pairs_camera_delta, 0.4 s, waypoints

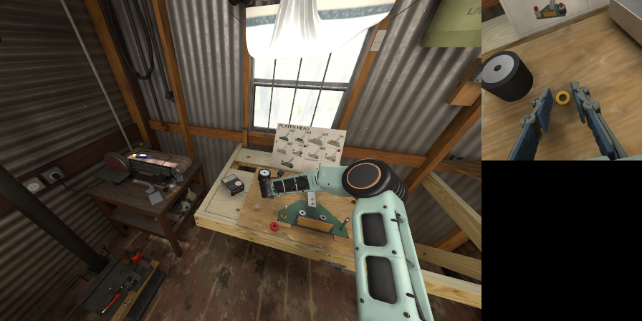R 199 153 910, 32 14 94, 91 24 -34, 35. Base. Camera 689, 0 -81 -58

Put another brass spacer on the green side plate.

position x=-1 y=+2 z=+1 rotation rx=-0.1 ry=-0.5 rz=+0.4 grip=-23 | base forward=+0 left=+0 turn_left=+0.0
